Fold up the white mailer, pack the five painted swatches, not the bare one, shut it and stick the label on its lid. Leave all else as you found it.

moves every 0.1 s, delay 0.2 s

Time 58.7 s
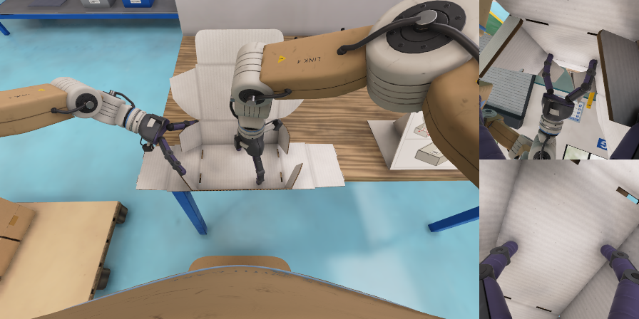C558 R507630328499600500545501411108t500438646i500563646e549534301 L473615329590537476515527595126t500601626i500399630e397556293 E500557

Ri500497501 L500510493515504497500
Ri500498501 L502512494516501497500
Rt500501500 L503513495516500497500
Rt500501500i500499501 L504514495515498497500
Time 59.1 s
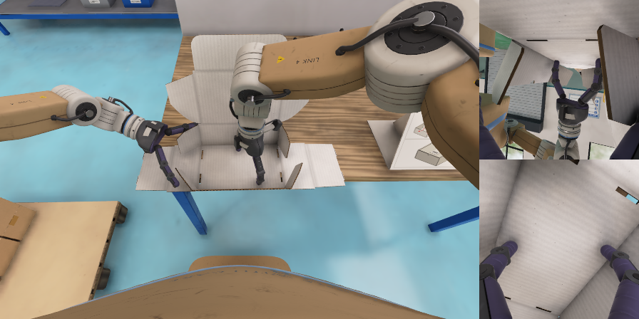C558 R507630327500600500545500411108t500438646i500562646e548534301 L471619327590537477523506597126t500600627i500399630e394557291 E500557

Rt500499500 L506513496515496497500
L509509496510492499500
L512505496504489500500
L513502496500487500500t500497503
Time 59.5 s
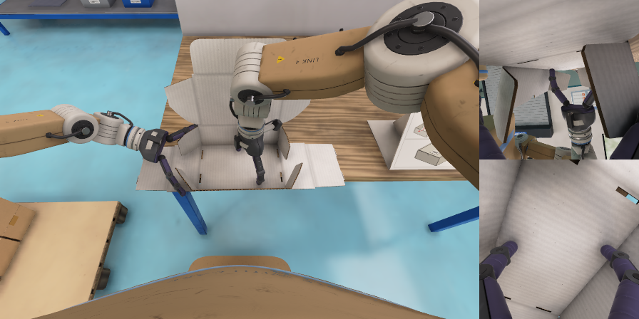C558 R507631327500600500545500411108t500438646i500562646e548534301 L473624326592537490517484597126t500600627i500399630e389562286 E500557

L514501496500487500500
L510501496500491501500
Li500501501
Ri500499501
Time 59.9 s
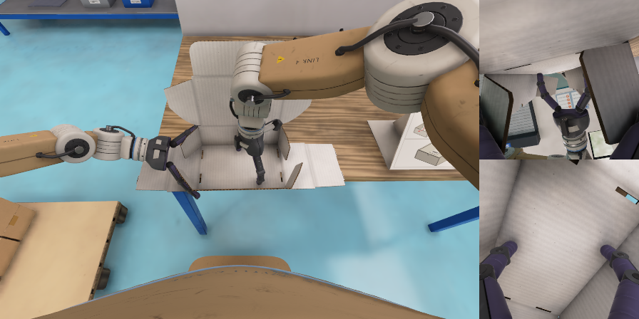C557 R508631328500600500545500411109t500437646i500563646e549534301 L478624327593536509498482598126t500600628i500397628e385565281 E500557

Lt500497502i500503502
Li500504503
L502500499t500495504i500507506
L500499501i500505504
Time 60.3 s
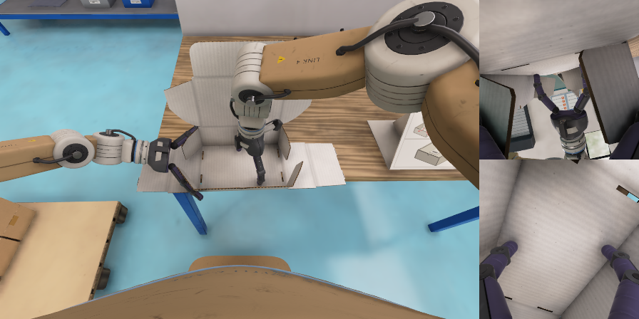C557 R508631328500600500545500411109t500438646i500564646e549534301 L478624327593537509498482598126t500600628i500398629e385565280 E500557

L499499502t500496503
L498498502
Lt500497502i500505504
L499499500
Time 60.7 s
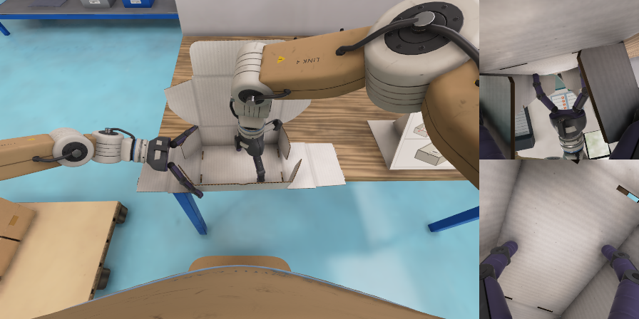C557 R508630328500600500545500411109t500438646i500564646e548534301 L477624328593537509498482598126t500597630i500400630e385565281 E500557

hold
Lt500498502
hold
Lt500497502
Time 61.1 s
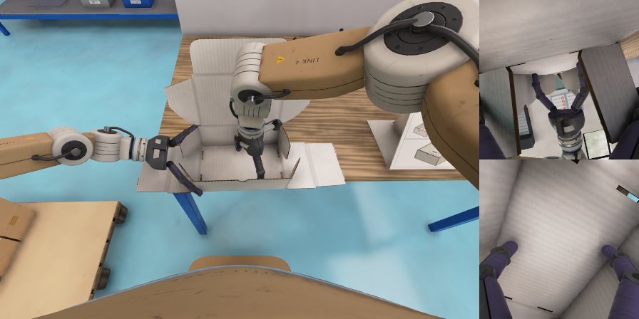C557 R507630328500600500545500411109t500438646i500564646e548534301 L476624328593537509498483598126t500596631i500402632e384565281 E500557

Li500504502
hold
hold
Lt500496503i500504503
